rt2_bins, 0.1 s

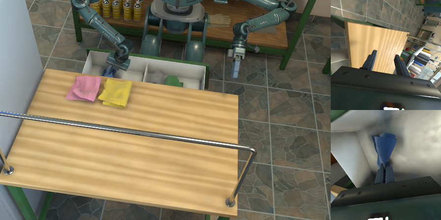R 385 -291 733, 0 -38 -93, 0 93 -38, 4. L 509 300 957, 76 -1 -65, 65 -1 76, 49. Base. Camera 1728 38 2210, -61 -1 -79, -11 99 7

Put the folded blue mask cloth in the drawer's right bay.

0 128 130 126 128 128 128 252 128 128 128 128 128 128 140 128 128 128
